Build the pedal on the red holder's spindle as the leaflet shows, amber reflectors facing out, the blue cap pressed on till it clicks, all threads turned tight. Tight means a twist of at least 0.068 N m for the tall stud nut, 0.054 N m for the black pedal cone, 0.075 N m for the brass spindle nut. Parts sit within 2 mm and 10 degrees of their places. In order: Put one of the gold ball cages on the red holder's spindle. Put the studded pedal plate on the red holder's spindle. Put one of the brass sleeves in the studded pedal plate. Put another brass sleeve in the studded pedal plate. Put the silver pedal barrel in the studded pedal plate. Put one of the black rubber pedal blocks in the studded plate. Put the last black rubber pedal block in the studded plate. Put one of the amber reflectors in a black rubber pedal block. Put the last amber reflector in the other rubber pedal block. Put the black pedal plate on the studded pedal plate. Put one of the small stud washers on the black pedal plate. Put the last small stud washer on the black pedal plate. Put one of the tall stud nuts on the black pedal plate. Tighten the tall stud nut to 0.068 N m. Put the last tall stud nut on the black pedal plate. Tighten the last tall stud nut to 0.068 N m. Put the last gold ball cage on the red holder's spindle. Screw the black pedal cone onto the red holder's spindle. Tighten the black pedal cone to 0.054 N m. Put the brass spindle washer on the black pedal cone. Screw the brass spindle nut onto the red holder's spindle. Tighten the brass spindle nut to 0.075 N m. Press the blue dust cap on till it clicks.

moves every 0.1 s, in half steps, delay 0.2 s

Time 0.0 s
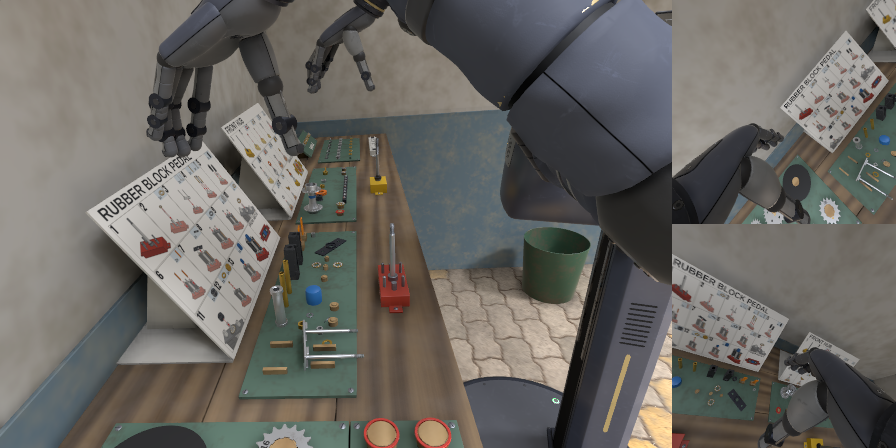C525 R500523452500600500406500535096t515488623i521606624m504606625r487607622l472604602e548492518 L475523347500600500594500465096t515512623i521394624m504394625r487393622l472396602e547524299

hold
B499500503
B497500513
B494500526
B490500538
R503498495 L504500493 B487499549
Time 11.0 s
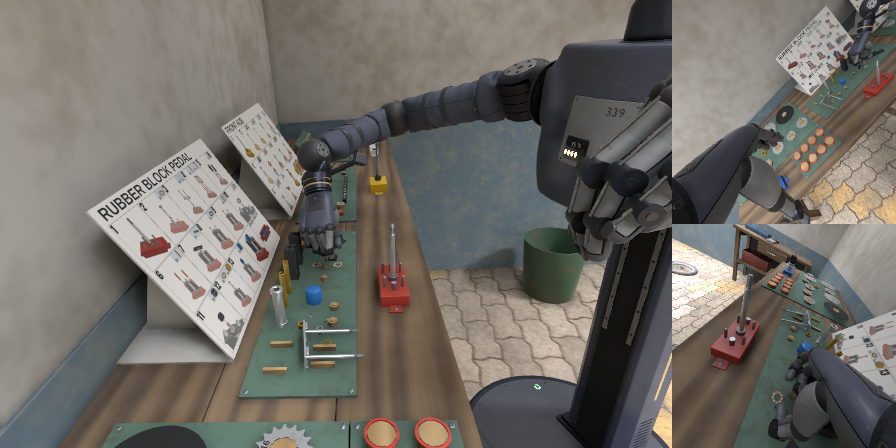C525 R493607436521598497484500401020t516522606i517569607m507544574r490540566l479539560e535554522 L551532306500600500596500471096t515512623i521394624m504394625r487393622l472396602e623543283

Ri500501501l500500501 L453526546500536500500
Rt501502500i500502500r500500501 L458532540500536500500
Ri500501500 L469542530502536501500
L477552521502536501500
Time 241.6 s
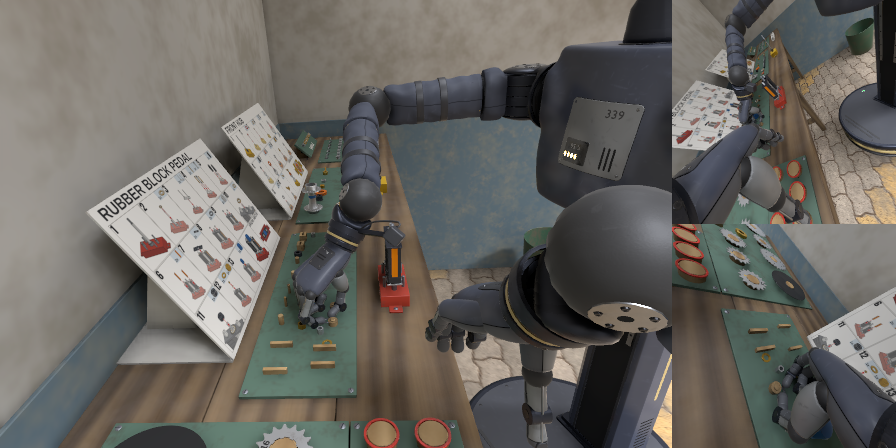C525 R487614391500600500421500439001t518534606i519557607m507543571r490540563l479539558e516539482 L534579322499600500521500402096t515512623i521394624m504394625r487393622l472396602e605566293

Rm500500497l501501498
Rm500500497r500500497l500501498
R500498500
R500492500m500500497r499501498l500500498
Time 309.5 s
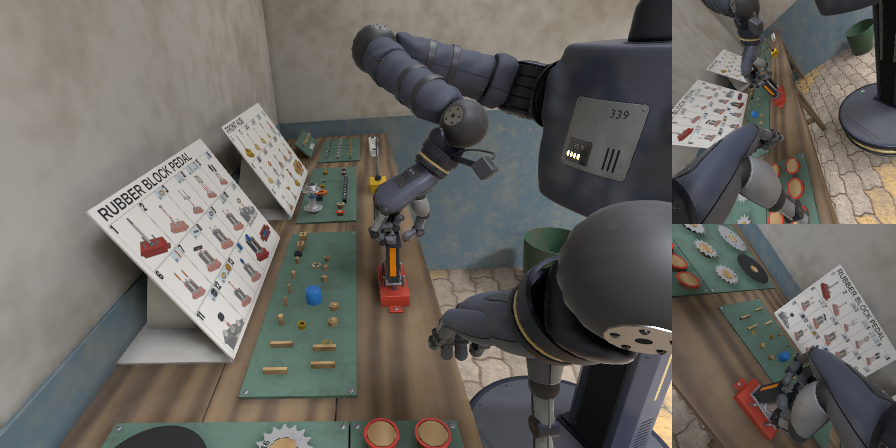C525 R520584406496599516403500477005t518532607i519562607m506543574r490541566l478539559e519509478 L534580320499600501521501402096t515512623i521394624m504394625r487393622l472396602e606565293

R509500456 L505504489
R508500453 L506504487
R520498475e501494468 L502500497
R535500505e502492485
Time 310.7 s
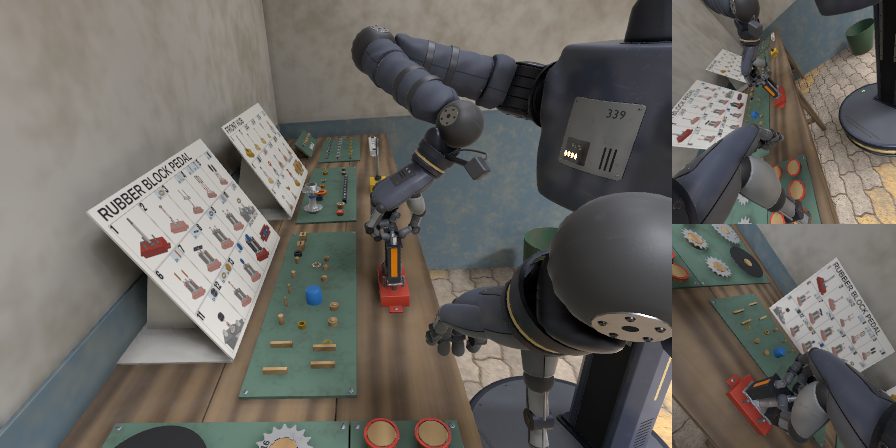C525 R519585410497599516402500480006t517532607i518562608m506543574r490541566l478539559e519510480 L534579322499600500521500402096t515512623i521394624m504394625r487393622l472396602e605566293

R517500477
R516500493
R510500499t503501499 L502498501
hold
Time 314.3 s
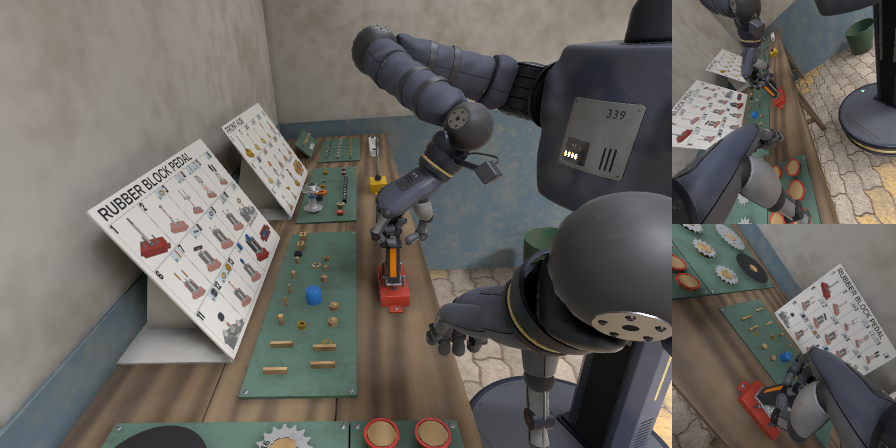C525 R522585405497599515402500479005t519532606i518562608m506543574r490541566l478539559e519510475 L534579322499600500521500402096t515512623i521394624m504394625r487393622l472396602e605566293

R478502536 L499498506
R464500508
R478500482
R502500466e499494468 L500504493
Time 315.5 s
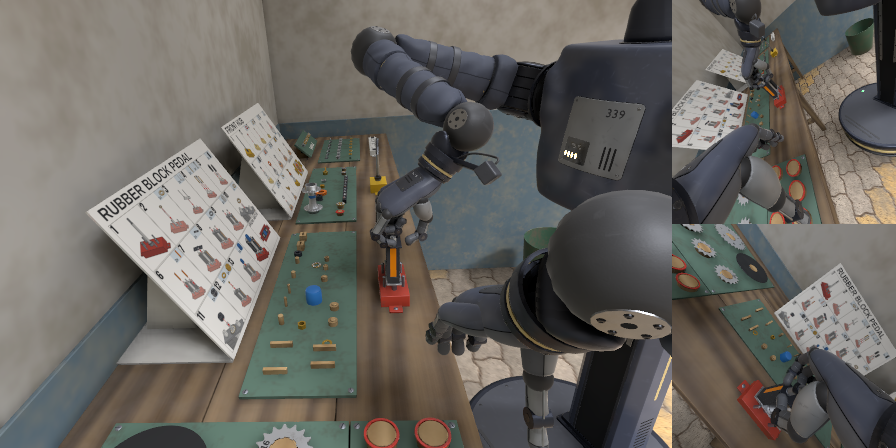C525 R522585404497599515402500479005t519533606i518562608m506543574r490541566l478539559e519510473 L534579322499600500521500402096t515512623i521394624m504394625r487393622l472396602e605565293

R474502538e504498531 L497498508
R457502532e503496525
R473500514 L496492518
R500500481 L499498506
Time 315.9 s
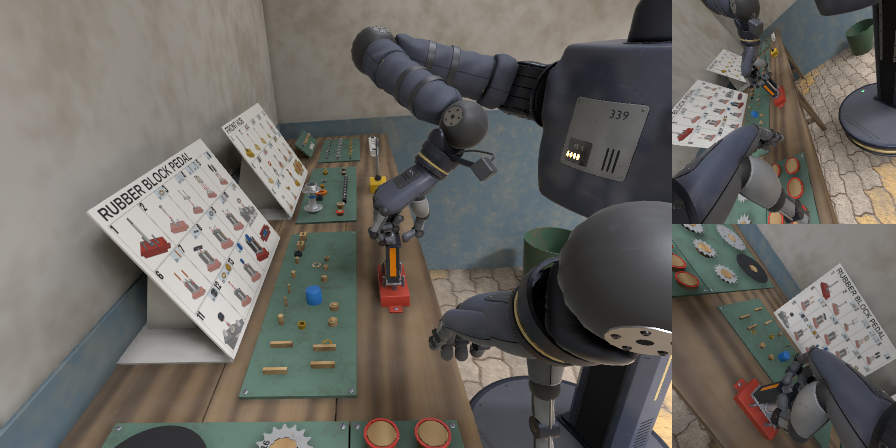C525 R520585406497599516402500478005t518533606i519561607m506543574r490541566l478539559e519510478 L534580320499600501521501402096t515512623i521394624m504394625r487393622l472396602e606566293

R510500454 L505504489
R509500451 L506504487
R524498470 L502500497
R533500497t505502498
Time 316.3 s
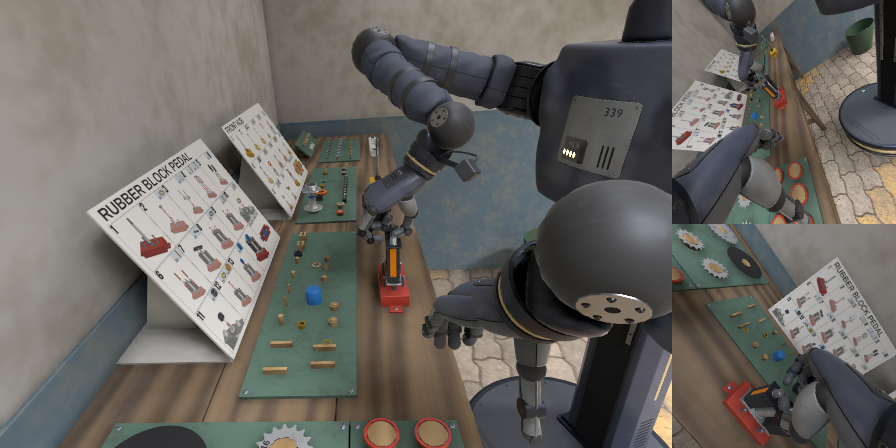C525 R517585405497599516402501480007t511531607i518562608m506543574r490541566l478539559e519510474 L534579323499600500520500402096t515512623i521394624m504394625r487393622l472396602e605565293

R521500520t501500500
R499500532
R493500538 L500498504
R493502541e504494535
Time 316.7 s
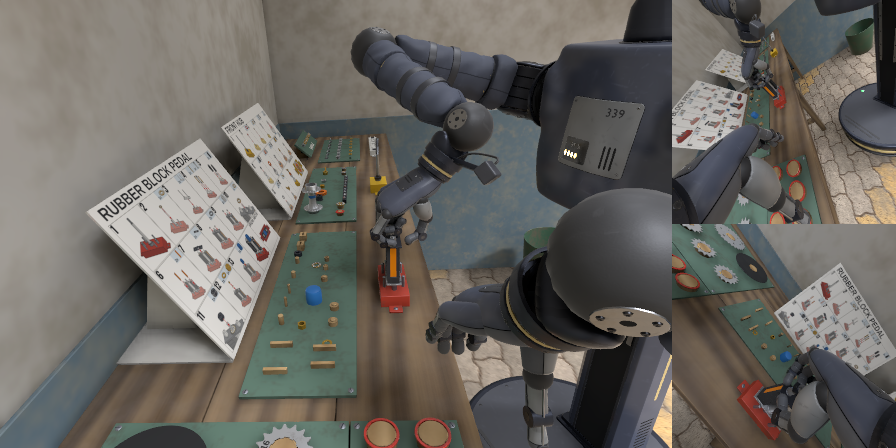C525 R522585404497599515402500480005t518532606i518562608m506543574r490541566l478539559e519510473 L534579322499600500521500402096t515512623i521394624m504394625r487393622l472396602e605565293

R475500536i499500501e504494531
R458500530e503500525 L499494513
R476500504i499499500 L498494515
R501500475
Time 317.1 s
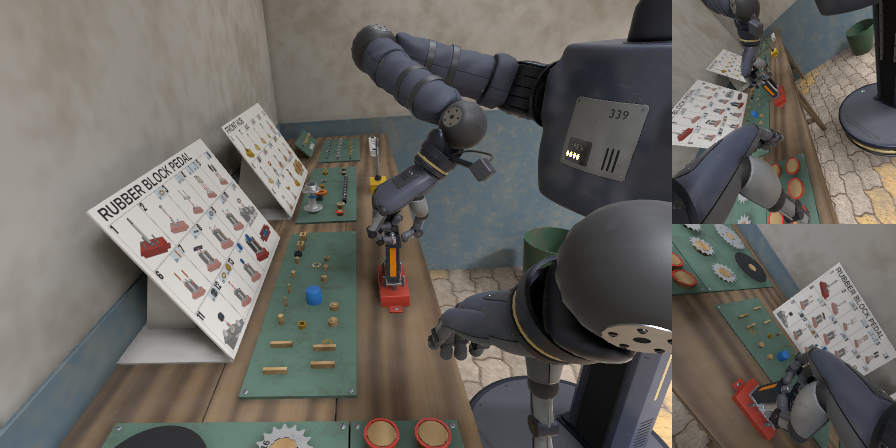C525 R519585407497599517402500479006t518532607i518563608m506543574r490541566l478539559e519509478 L534580321499600501521501402096t515512623i521394624m504394625r487393622l472396602e605565293

R508500453 L503504488
R506500457
R519498481t501502499 L503500499
R535500508500500500500
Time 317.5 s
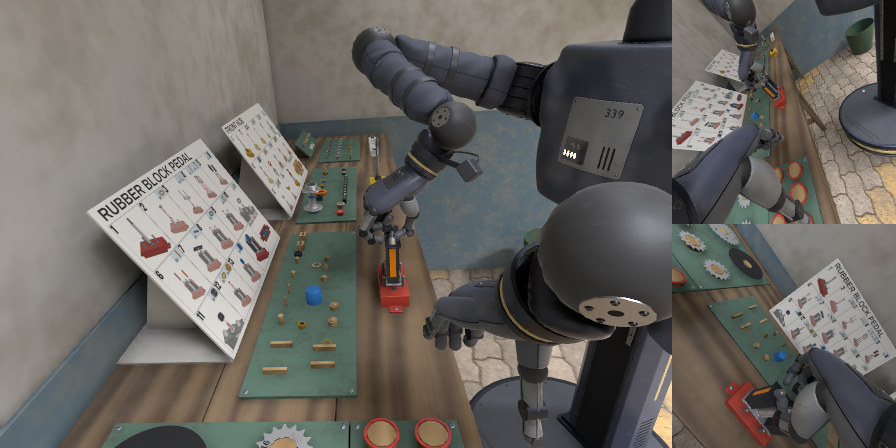C525 R517585405497599516402501480007t516530608i518562608m506543574r490541566l478539559e519510476 L534579323499600500520500402096t515512623i521394624m504394625r487393622l472396602e605566293

R522500521 L501498503
R498500529 L499498502
R493500533e503494537
R492502542e504492535
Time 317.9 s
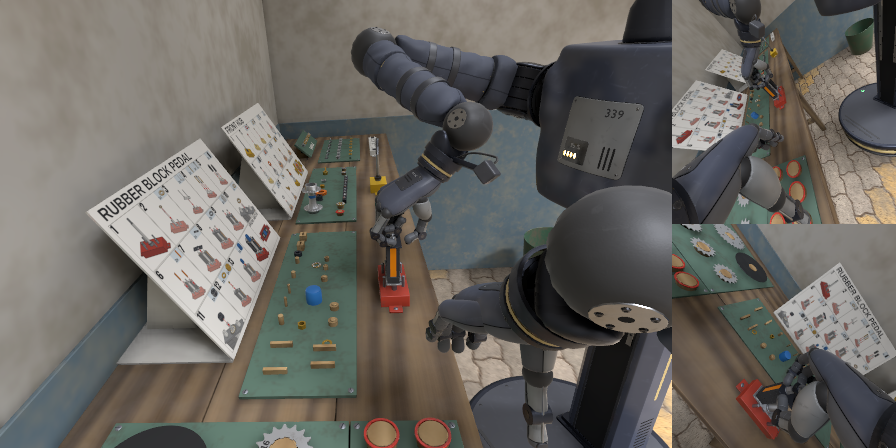C525 R522585405497599515402500479006t517532607i518562608m506543574r490541566l478539559e519510475 L534579322499600500521500402096t515512623i521394624m504394625r487393622l472396602e605566293

R476500539
R459502531 L500494514
R477500500
R502500471
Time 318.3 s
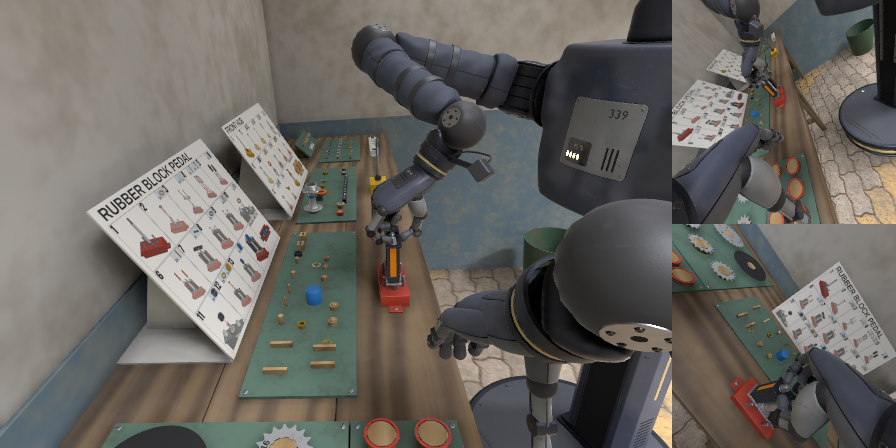C525 R518585409497599516402500479006t517532607i518562608m506543574r490541566l478539559e519510480 L534579322499600500521500402096t515512623i521394624m504394625r487393622l472396602e605565293

R508500453 L503504488
R507500459
R519498481 L502498501
R536500506t501502499e502492485
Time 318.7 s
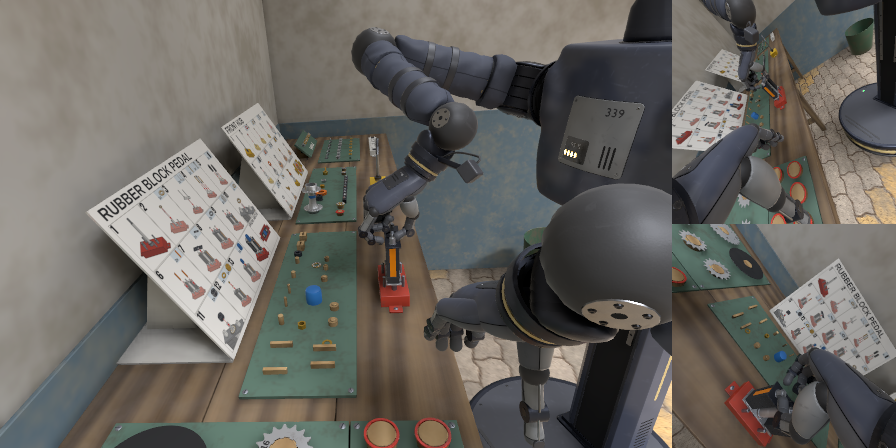C525 R517585405497599516402501479008t516530608i518562608m506543574r490541566l478539559e519510476 L534579322499600500520500402096t515512623i521394624m504394625r487393622l472396602e605565293

R522500521e504492509 L499500502
R496500528e503496530
R483500520
R482500514 L498498503
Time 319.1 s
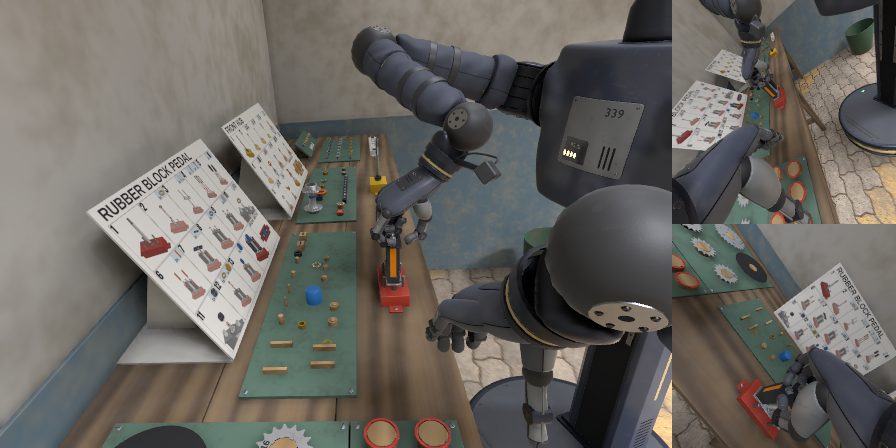C525 R522585405497599515402500479005t518533606i518562608m506543574r490541566l478539559e519509474 L534579322499600500521500402096t515512623i521394624m504394625r487393622l472396602e605566293

R487500513t500499500
R495500508i500502501
hold
hold
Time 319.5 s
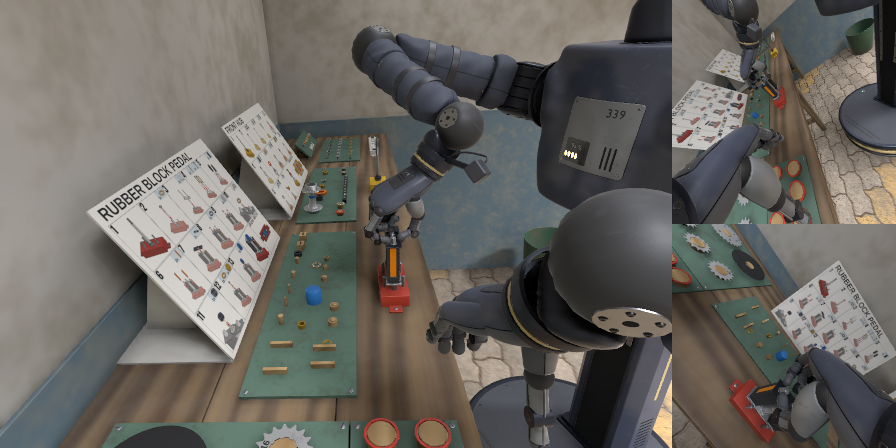C525 R519585407497599515402500479005t518532606i518561608m506543574r490541566l478539559e519510476 L534579323499600500521500402096t515512623i521394624m504394625r487393622l472396602e605566293

hold
hold
R505500503
R513500506
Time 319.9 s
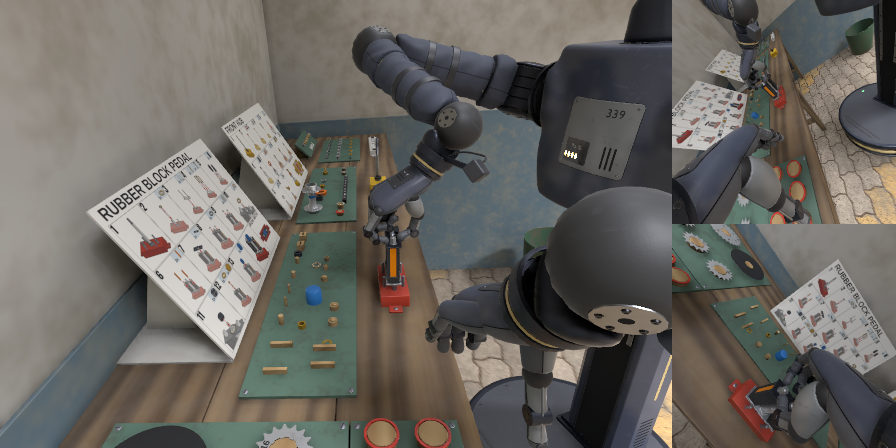C525 R519585407497599516402500479006t518532606i518562608m506543574r490541566l478539559e519510476 L534579322499600500520500402096t515512623i521394624m504394625r487393622l472396602e605566293

R512500515
R505500522i500499499
R482500514i500498499
R463498498
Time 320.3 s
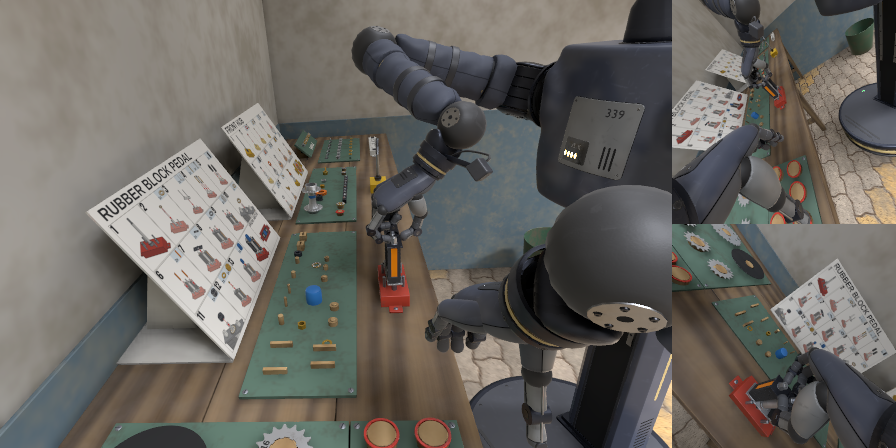C525 R521585409497599516402500480007t518532606i518563609m506543574r490541566l478539559e519510479 L534579322499600500521500402096t515512623i521394624m504394625r487393622l472396602e605566293

R477500483
R500500474
R508500465t500501500
R507498462
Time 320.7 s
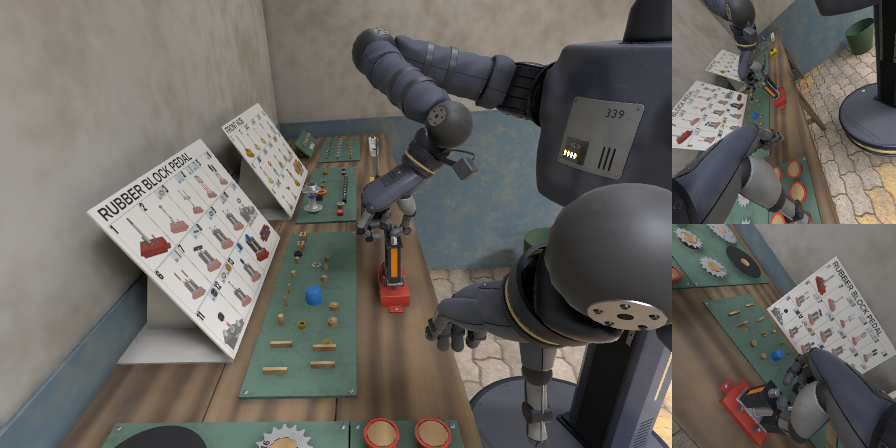C525 R516585409497599516402500480006t517532606i518562608m506543574r490541566l478539559e519510479 L534579323499600500521500402096t515512623i521394624m504394625r487393622l472396602e605566293

R524498470t507501500e501492468
R539498482t510502499e503492473
R524500508t506501499e502494501 L503502492
R499500532t501500500e501498529
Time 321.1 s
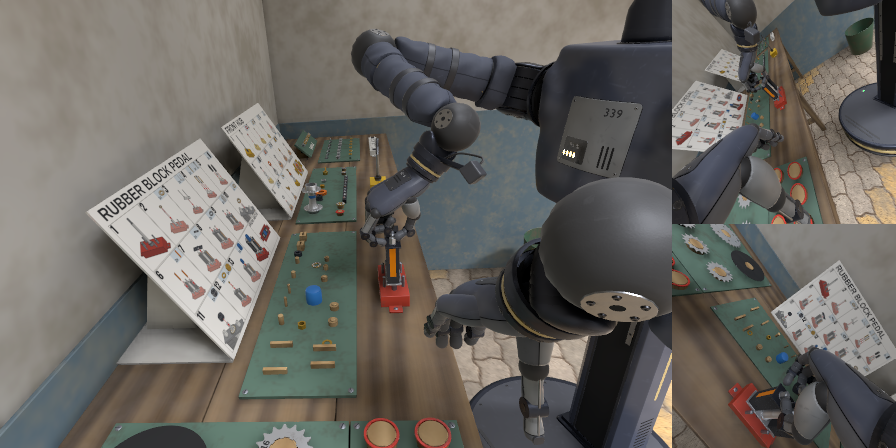C525 R519585404497599515402500479006t514531607i518562608m506543574r490541566l478539559e519510473 L534579323499600499520500402096t515512623i521394624m504394625r487393622l472396602e605566293

R492500542e502498539 L499498509
R493500541
R475500536t499500500 L499498506
R458502530
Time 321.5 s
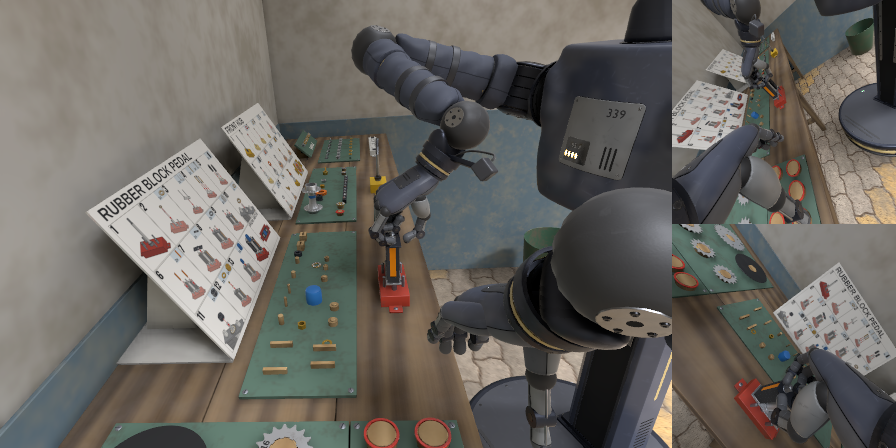C525 R521585405497599514403500478005t518532607i519562607m506543574r490541566l478539559e519509477 L534580321499600500521500402096t515512623i521394624m504394625r487393622l472396602e606566293

R469500519i498502502 L497494517
R501500491i499501501
R517500477 L503502492
R518500483
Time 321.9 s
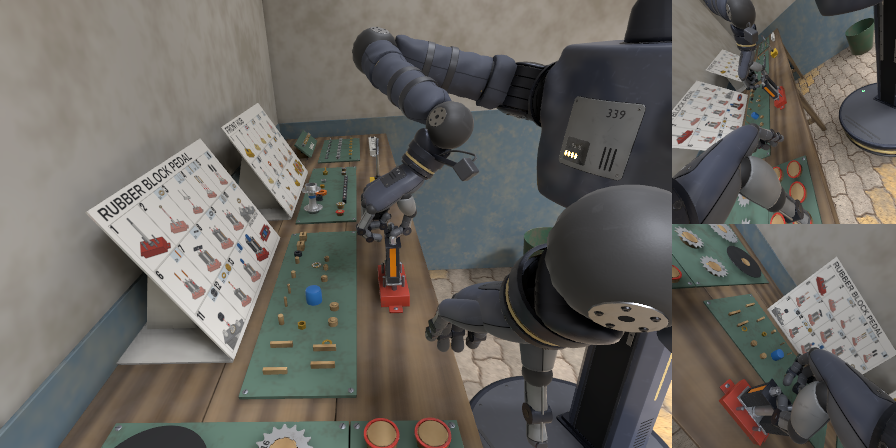C525 R516585410497599515402500479005t518532606i518561608m506543574r490541566l478539559e519510480 L534579324499600500520500402096t515512623i521394624m504394625r487393622l472396602e605566293

R510498495 L505500496
hold
hold
R500500500 L498500499
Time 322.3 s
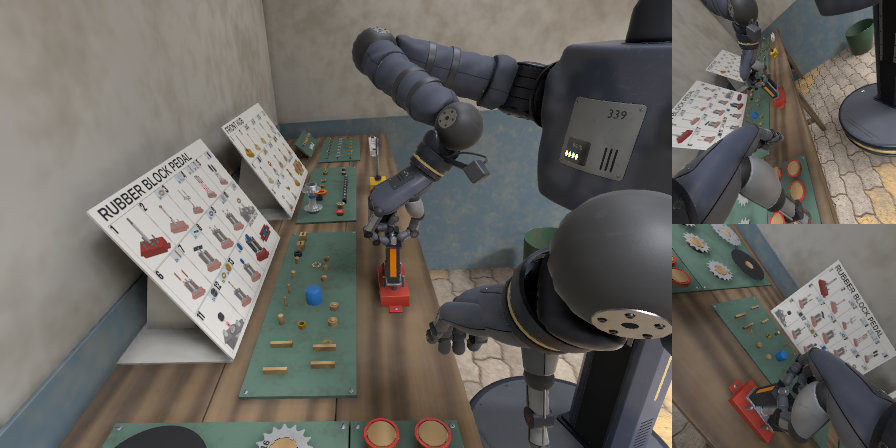C525 R519585406497599516402500480005t517532607i518562608m506543574r490541566l478539559e519510476 L534579322499600500521500402096t515512623i521394624m504394625r487393622l472396602e605566293

hold
R500500500496492500500
R501500503492484497500
R500500504490482496500
